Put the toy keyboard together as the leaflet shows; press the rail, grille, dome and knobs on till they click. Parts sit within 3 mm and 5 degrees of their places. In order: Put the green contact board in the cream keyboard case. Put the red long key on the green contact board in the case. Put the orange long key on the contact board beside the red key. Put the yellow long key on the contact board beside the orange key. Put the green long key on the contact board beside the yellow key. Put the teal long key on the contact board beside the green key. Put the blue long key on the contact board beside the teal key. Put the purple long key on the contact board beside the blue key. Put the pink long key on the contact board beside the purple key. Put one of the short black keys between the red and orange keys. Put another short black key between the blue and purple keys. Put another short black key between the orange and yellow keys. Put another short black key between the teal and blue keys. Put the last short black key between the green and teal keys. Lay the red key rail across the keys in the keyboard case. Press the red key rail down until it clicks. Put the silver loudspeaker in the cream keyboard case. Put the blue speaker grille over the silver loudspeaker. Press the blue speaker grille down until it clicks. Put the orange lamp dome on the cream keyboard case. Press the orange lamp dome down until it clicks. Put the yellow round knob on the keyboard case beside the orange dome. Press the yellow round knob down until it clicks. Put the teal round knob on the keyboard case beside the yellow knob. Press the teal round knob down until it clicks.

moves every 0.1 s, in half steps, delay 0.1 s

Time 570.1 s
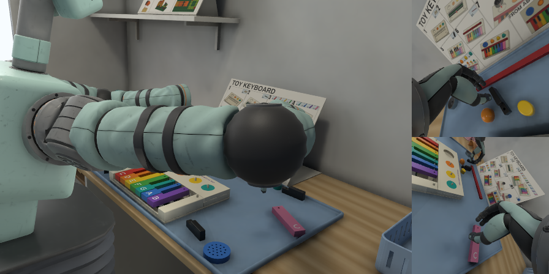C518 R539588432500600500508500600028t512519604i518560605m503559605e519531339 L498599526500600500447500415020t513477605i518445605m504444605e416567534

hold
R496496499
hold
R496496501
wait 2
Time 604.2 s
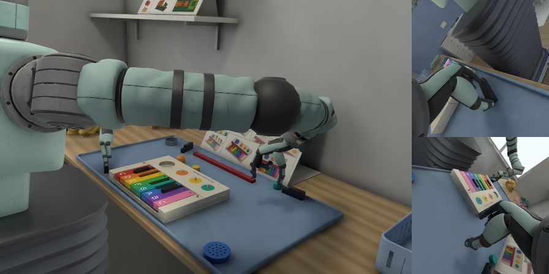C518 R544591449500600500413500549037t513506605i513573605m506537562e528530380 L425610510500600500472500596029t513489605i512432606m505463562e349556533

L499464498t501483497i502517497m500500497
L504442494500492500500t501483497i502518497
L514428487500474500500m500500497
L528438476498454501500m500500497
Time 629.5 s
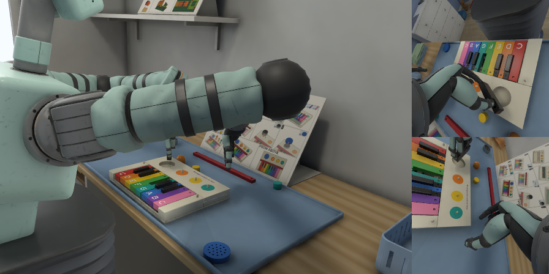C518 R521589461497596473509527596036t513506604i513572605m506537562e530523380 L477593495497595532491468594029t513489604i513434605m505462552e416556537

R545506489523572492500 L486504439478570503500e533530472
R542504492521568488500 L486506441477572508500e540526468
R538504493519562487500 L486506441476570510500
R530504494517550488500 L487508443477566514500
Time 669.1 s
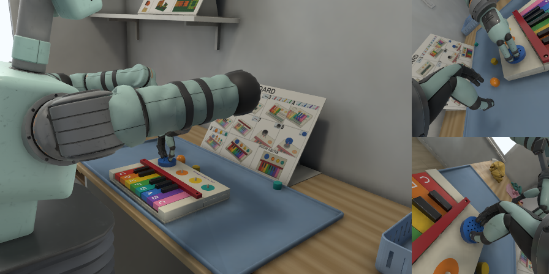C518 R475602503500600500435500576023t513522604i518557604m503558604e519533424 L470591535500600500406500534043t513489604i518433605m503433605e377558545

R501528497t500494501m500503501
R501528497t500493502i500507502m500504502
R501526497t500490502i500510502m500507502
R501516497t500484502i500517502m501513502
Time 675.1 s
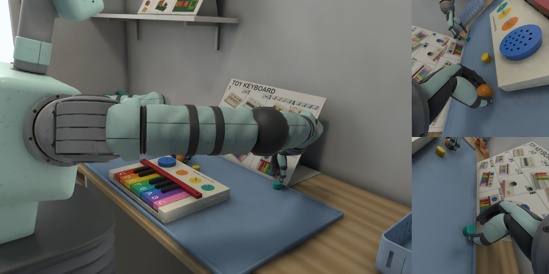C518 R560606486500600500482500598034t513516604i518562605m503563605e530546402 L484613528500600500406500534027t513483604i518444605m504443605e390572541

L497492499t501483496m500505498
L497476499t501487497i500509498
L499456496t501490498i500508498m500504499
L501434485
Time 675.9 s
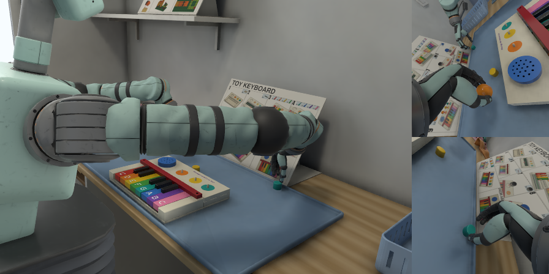C518 R560606486500600500482500598034t513516604i518562605m503563605e530546402 L485598520500600500406500534024t512480604i518444605m503443605e392564543

L511496395t502484496i499511497e547516484
R497496499 L509498397e552518480
L508498404m500505499e552514480
L505504428
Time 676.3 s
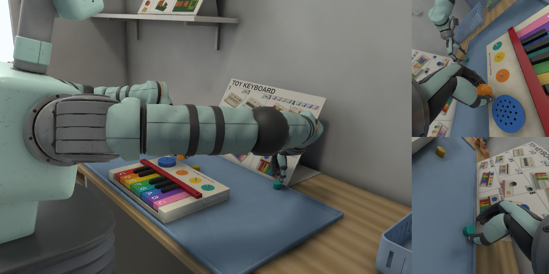C518 R560606486500600500482500598034t513516604i518562605m503563605e530546402 L487598498500600500406500534024t513480604i518444605m504443605e401566540

L504508456
L499506479t501487497i500509498m500504499
Lt501489498i500507498
L497498499
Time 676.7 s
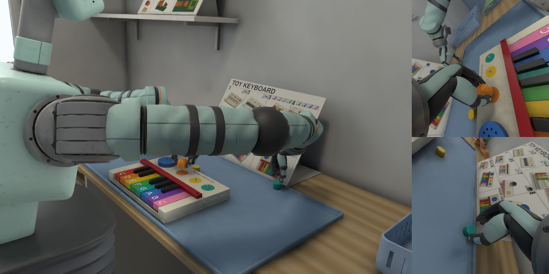C518 R560606486500600500482500598034t513516604i518562605m503563605e530546402 L488600487500600500406500534024t513480604i518444605m503443605e407569538

hold
hold
L498500501
L496502499499500498500
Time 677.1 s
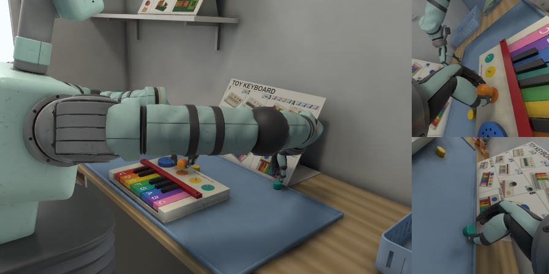C518 R560606486500600500482500598034t513516604i518562605m503563605e530546402 L488600487500600500406500534024t513481604i518444605m503443605e407569538

L496504499
L497506499
L499506498
L499506498
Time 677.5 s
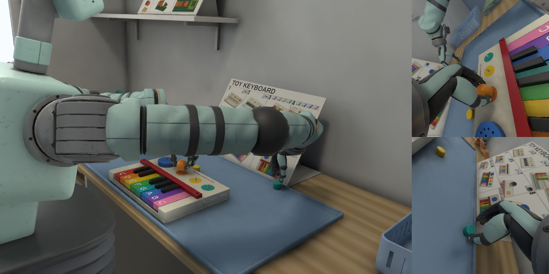C518 R560606486500600500482500598034t513516604i518562605m503563605e530546402 L488601487501600500406501534024t513481604i518444605m503443605e406570537

hold
hold
hold
hold
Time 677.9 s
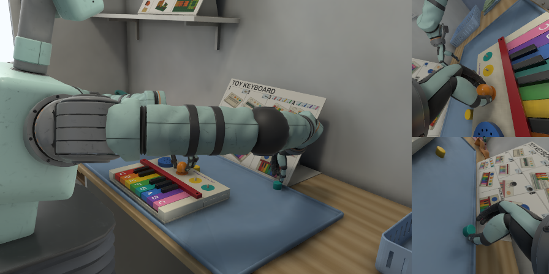C518 R560606486500600500482500598034t513516604i518562605m503563605e530546402 L488602487501600499406501534024t513481604i518444605m503443605e406571537

hold
L496498501
hold
hold
hold
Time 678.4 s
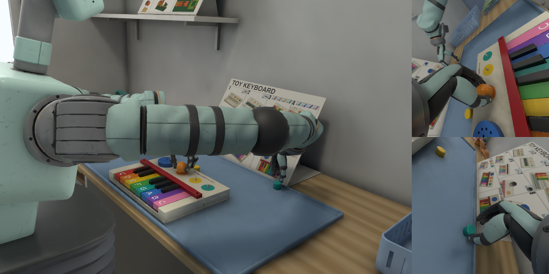C518 R560606486500600500482500598034t513516604i518562605m503563605e530546402 L488603487501600499406501534024t513481604i518444605m503443605e406571537

L497500499502500499500
L497504497t500492498i499505499m500503499
L499504496502500499500t500497500i500502500m500501500
Lt500501500i500499500m500499500
Lt500501500i500499500m500499500
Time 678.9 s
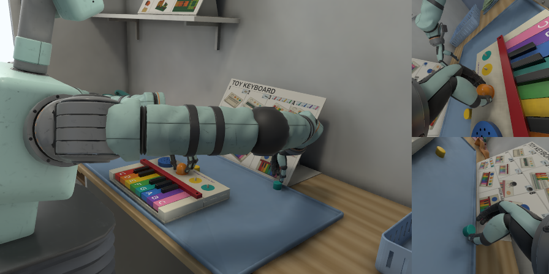C518 R560606486500600500482500598034t513516604i518562605m503563605e530546402 L488604487501600501406501534025t513481604i518443605m503443605e406572537

Lt500502500i500498500m500498500
Lt500502500i500498500m500497500
Lt500505500i500494500m500494500
Lt500504500i500494500
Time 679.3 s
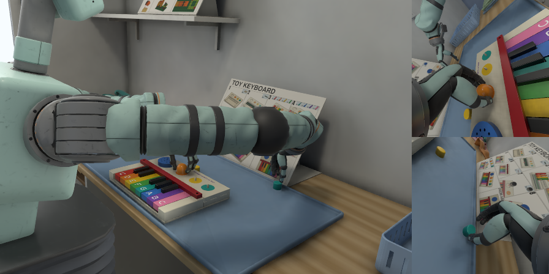C518 R560606486500600500482500598034t513516604i518562605m503563605e530546402 L488604487501600501406501534029t512483605i518441606m503441605e406572537

Lt500502500
hold
L497496499
L497486499
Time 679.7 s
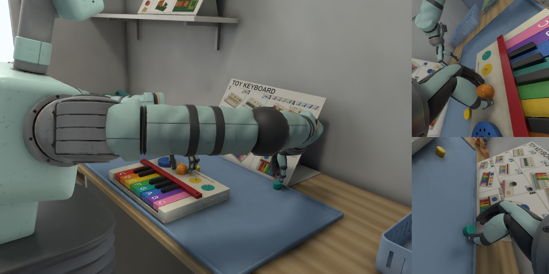C518 R560606486500600500482500598034t513516604i518562605m503563605e530546402 L488604487501600501406501534038t512486605i518436606m503436605e406572537

L498476501
L497472499
L497474499t500496500i500503500m500503500
L500480500t500493500i500506500m500505500
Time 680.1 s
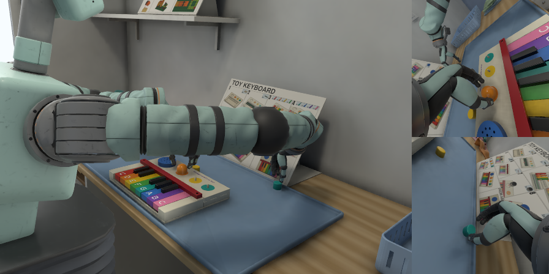C518 R560606486500600500482500598034t513516604i518562605m503563605e530546402 L488600487501600501406501534038t512486605i518436606m503436605e407569538

L500486500499500503500m500505500
Lt500495500i500506500m500505500
L497494499t500495500i500506500m500505500
Lt500496500i500506500m500505500
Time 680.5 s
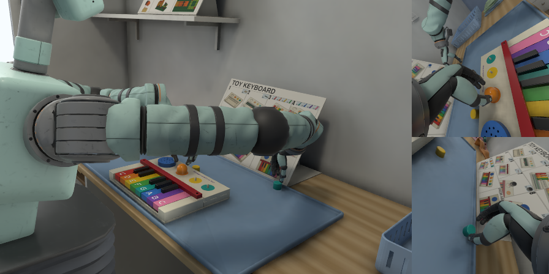C518 R560606486500600500482500598034t513516604i518562605m503563605e530546402 L488597487500600500406500534025t513479605i518442606m503442605e408567538

Lt500495500i500506500m500506500
Lt500496500i500506500m500506500
Lt500495500i500506500m500506500
Lt500495500i500506500m500506500
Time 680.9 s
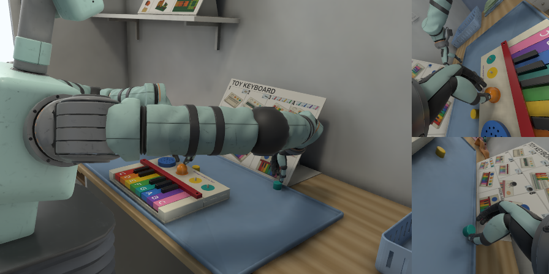C518 R560606486500600500482500598034t513516604i518562605m503563605e530546402 L488597487500600500406500534013t513474605i518449606m503448606e408567538

L497498499t500495500i500507500m500506500
L497504499t500495500i500507500m500506500
L497512499t500495500m500506500
L497514499t500495500
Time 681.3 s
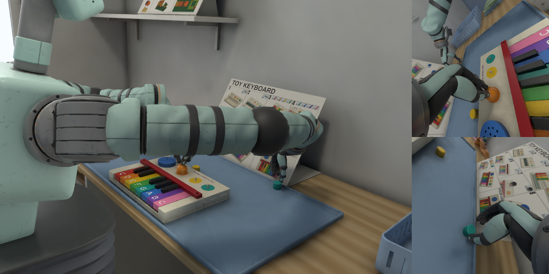C518 R560606486500600500482500598034t513516604i518562605m503563605e530546402 L488598487500600500406500534002t513470605i518455606m503454606e407567538

L497518499m500501500
L496524499t501492497i499504498m500503499
L496528501t501488496i499506498m501504499
L496528501t502484493i499508496m501506498
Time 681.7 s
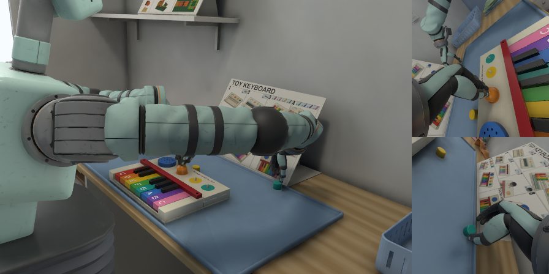C518 R560606485500600500482500598034t513516604i518562605m503563605e530546402 L488599487501600501406501534000t512468605i518460605m503457605e407568538

L496526501t502482493i499508496
L496516499t501487495i499503498m500503499
L496504499t500498498i500494500m500496500
L496494499t500506500i501487502m500491501
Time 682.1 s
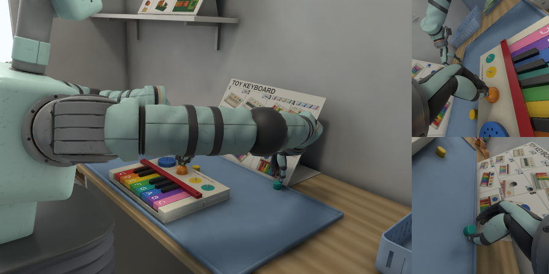C518 R560606485500600500482500598034t513516604i518562605m503563605e530546402 L488599487501600501406500534000t512467605i518460604m503457605e408568538

L496486499t500507500i501488501m500490501
Li500491501
Lm500497500
L497494499
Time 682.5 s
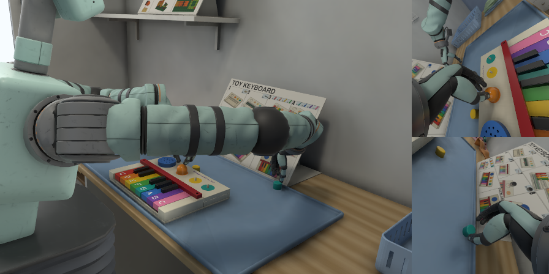C518 R560606486500600500482500598034t513516604i518562605m503563605e530546402 L488598487500600500406500534011t512472604i519449605m503448605e408567538

hold
L501498502t500503500i499498500m500498500
L506496519t500508500i500493500m500492500
L515494537t500512500i500489500m500488500
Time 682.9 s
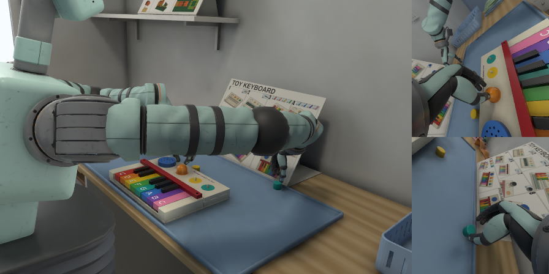C518 R560606486500600500482500598034t513516604i518562605m503563605e530546402 L488597488500600500406500534015t512474604i518446606m503446605e408567538

L528492562i500490500
L535496579
L532514576m500498500
L527534561
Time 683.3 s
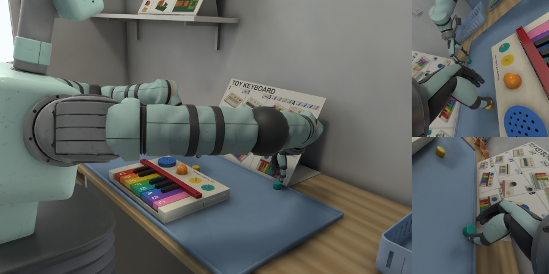C518 R560606486500600500482500598034t513516604i518562605m503563605e530546402 L494597500500600500406500534036t512485604i518436606m503436605e407565539

L514542535e502532487
L503536509
L497520499
hold
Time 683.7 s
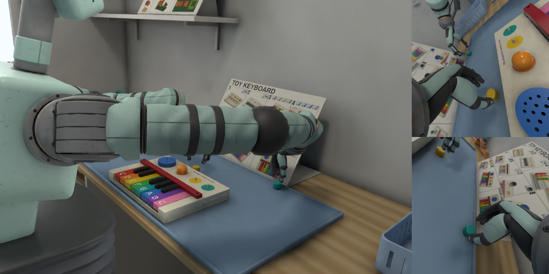C518 R560606486500600500482500598034t513516604i518562605m503563605e530546402 L498606509500600500406500534038t512486604i518435606m503435605e407570537

hold
L499498498
L499500498
L497508499
L497518499
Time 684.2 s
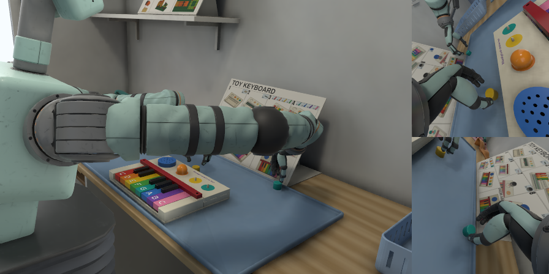C518 R560606486500600500482500598034t513516604i518562605m503563605e530546402 L498606509500600500406500534038t512486604i518435606m503435605e406571537

L497522499
L497520499498498501500
L497512499
L497502499500500500500
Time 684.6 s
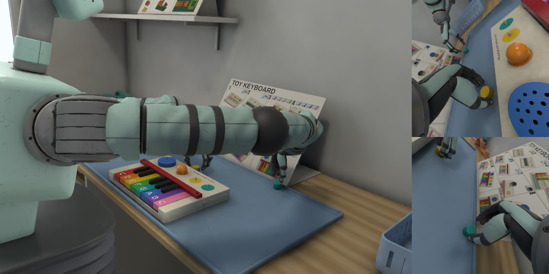C518 R560606486500600500482500598034t513516604i518562605m503563605e530546402 L498611509500600500406500534038t512486604i518435606m503435605e406573536

hold
Lt500497500i500503500m500503500
Lt500495500i500506500m500505500
Lm500505500
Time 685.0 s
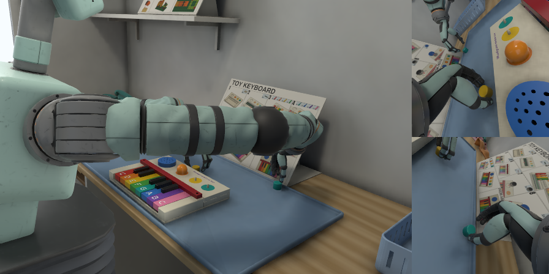C518 R560606486500600500482500598034t513516604i518562605m503563605e530546402 L498612509500600500406500534035t512485604i518436606m503436605e406574536

Lt500496500i500506500m500505500
Lt500496500i500506500m500505500
Li500506500m500505500
Lt500496500i500506500m500505500
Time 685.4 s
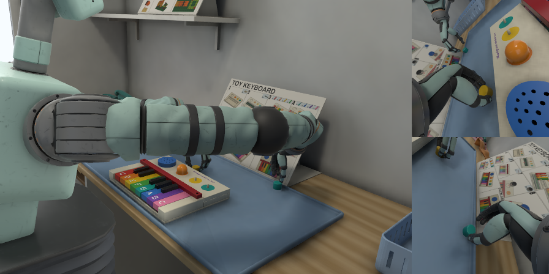C518 R560606486500600500482500598034t513516604i518562605m503563605e530546402 L498612509500600500406500534024t512480604i518444606m503443605e406574536

Lt500501500i500501499m500505500
Lm500505500
Lt501495499i500505498m500501499
Lt501488497i500509498m500501498
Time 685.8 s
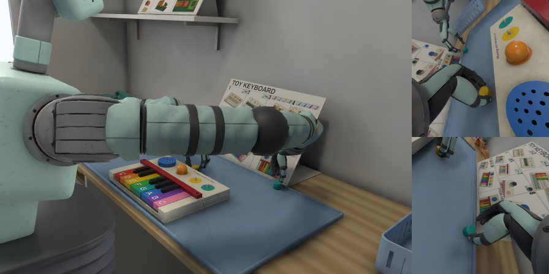C518 R560606486500600500482500598034t513516604i518562605m503563605e530546402 L498612509500600500406500534022t512481605i518446605m503447606e406574536

Lm500500499
L499494498t501488497m500502499
L499476498t501488497i499508498m500503499
L497454499
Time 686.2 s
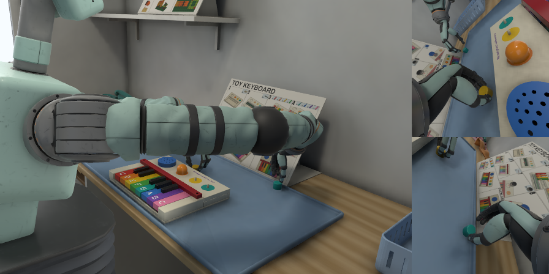C518 R560606486500600500482500598034t513516604i518562605m503563605e530546402 L498611509500600500406500534019t512478604i519447605m503446605e406574536

L499430496
L499414485i499509497m501504499
L498434452
L499466418t502488497i499510497
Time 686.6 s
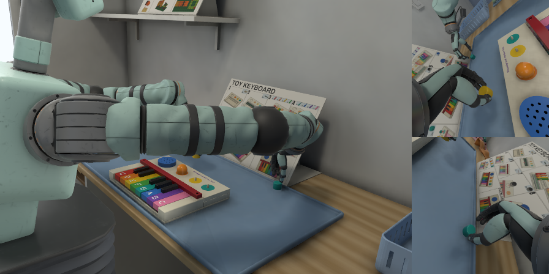C518 R560606486500600500482500598034t513516604i518562605m503563605e530546402 L498596506500600500406500533019t512478604i518447605m503446605e408566538

L503486402t502486497i499510497
L502496400t502485496i499511496m500504498
L501502403t502484496i499512496m500505498
L500506413
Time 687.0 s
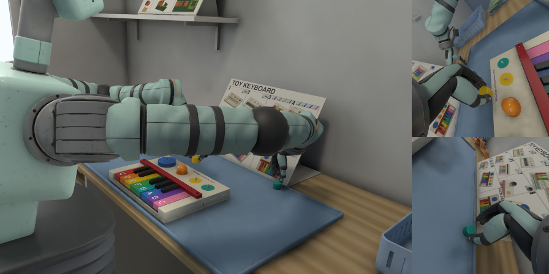C518 R560606486500600500482500598034t513516604i518562605m503563605e530546402 L498594485500600500406500533019t512478604i518447605m504446605e416564535

L498516444
L498524475
L497516492
L497504499
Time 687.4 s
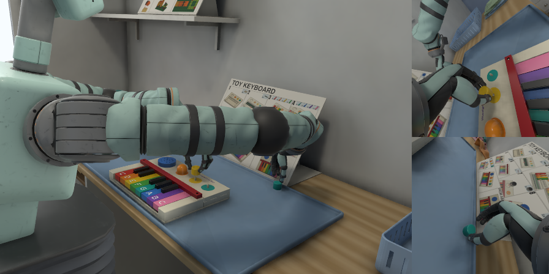C518 R560606485500600500482500598034t513516604i518562605m503563605e530546402 L499598475500600500406500533019t512478604i517448605m503446605e422566531

hold
hold
L497498497
L496502495501500497500
L497504497
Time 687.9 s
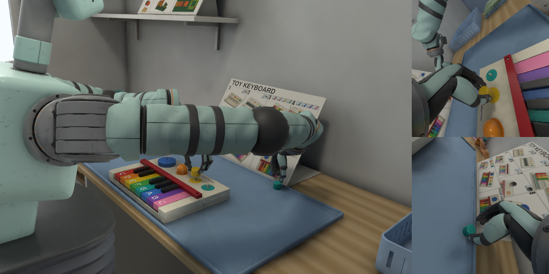C518 R560606486500600500482500598034t513516604i518562605m503563605e530546402 L499599475500600500406500534019t512478604i517448605m503446605e422567531

L497506499e498514494
L497506499e498514494
L497504499
L498502501
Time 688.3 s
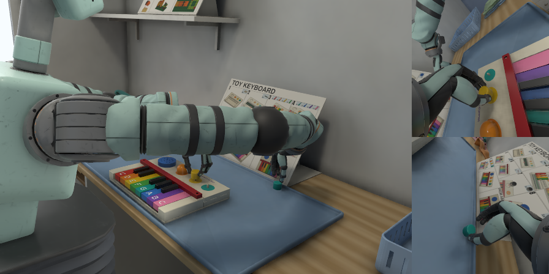C518 R560606486500600500482500598034t513516604i518562605m503563605e530546402 L499601474501600500406501534019t512478604i517448605m503446605e421569530

hold
hold
hold
L497500499
L497504499t501488497i500509497m500503499
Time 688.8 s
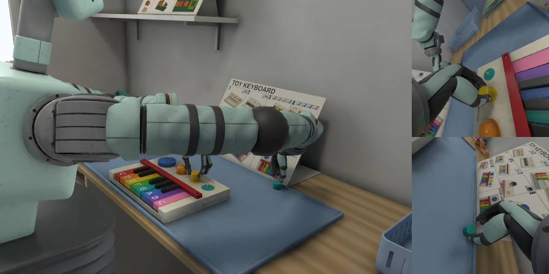C518 R560606486500600500482500598034t513516604i518562605m503563605e530546402 L499601474501600500406501534019t512478604i517448605m503446605e421570530

Lt500496499i500503499m500501500
Lt500501500i500499500m500499500
Lt500501500m500499500
Lt500502500i500498500m500498500
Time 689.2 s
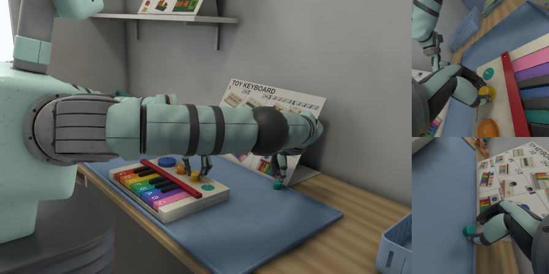C518 R560606486500600500482500598034t513516604i518562605m503563605e530546402 L499602474501600500406501534021t512480604i518447606m503446605e421570530

Lt500502500i500498500m500497500
Lt500505500i500493500m500494500
Lt501504500i500493500
Lt501501500
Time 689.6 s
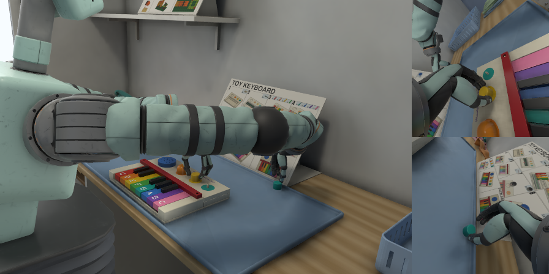C518 R560606486500600500482500598034t513516604i518562605m503563605e530546402 L499602474501600500406501534026t512482604i518444606m503442605e421570530

Lm500498500
Lt500499500
L498488501
L496478501t500497500i500504500m500503500
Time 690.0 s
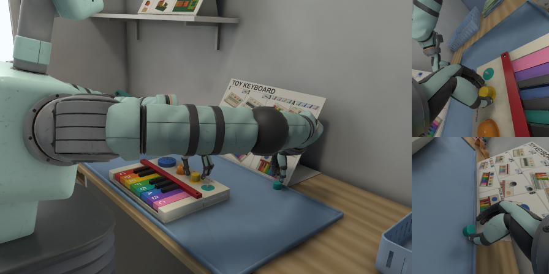C518 R560606486500600500482500598034t513516604i518562605m503563605e530546402 L499602474501600500406501534032t513483604i518438606m503439605e421570530

L496478501t500495500i500506500m500505500
L496486501501500502500i500506500
L496492501t500496500i500506500m500505500
Lt500496500i500506500m500505500
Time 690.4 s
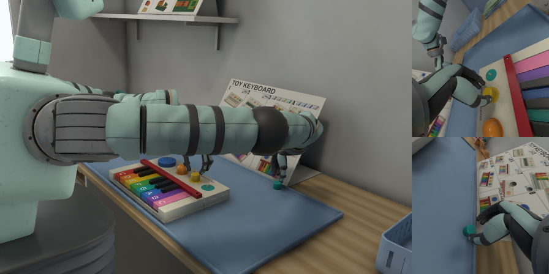C518 R560606486500600500482500598034t513516604i518562605m503563605e530546402 L498599475500600500406500533024t513480604i518443606m503442605e421568530

Li500506500m500505500
Lt500496500i500506500m500505500
Lt500496500i500507500m500505500
L497498499t500496500i500507500m500505500
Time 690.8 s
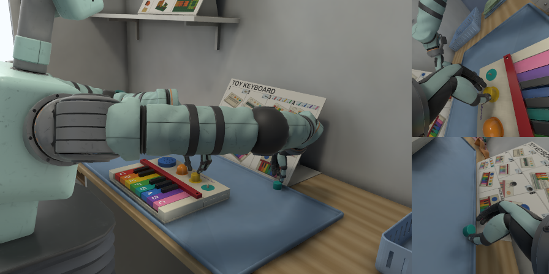C518 R560606486500600500482500598034t513516604i518562605m503563605e530546402 L498599475500600500406500533015t513476604i518450606m503448605e421567530

L497504499t500496500i500507499m500505500
L497512499t500496500i500505499m500505500
L498514501t499496500m500505500
L498516501t499496500m500504500
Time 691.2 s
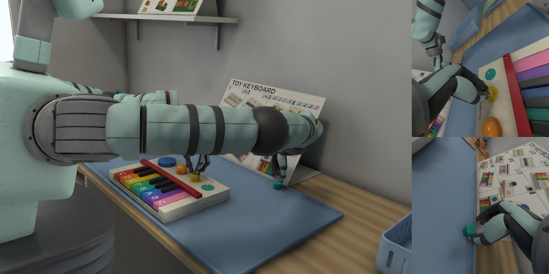C518 R560606486500600500482500598034t513516604i518562605m503563605e530546402 L498600475500600500406500534003t513471604i518458605m503454605e421568530

L496522501t500495500
L496526501t500494500
L496528501t500493500
L498526501t500495499m500499500
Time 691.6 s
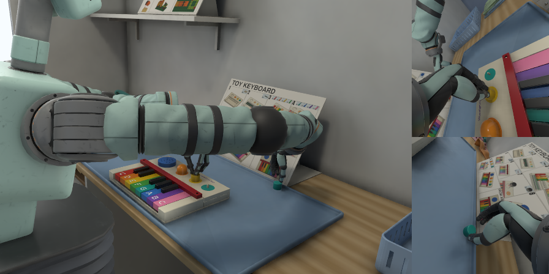C518 R559606485500600500482500598034t513516604i518562605m503563605e530546402 L498600475501600501406501534000t513470605i518459605m503458605e421569530

L499516503t500498499i500497500m500497500
L501506502t501503499i500493501m500493501
L501496502t500506499i500489500m500491500
L498486501m500491500
